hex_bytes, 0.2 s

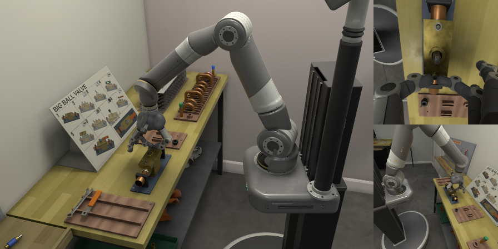R -171 846 1223, -1 100 1, -96 -1 29, 5, tips 0 -16 158, 30 95 176, 0 12 160, -30 95 176. Base. Camera 932, -2 52 85, 100 4 0

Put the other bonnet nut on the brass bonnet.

800800800800800800E928007D7802800800800800828801800800800800800800
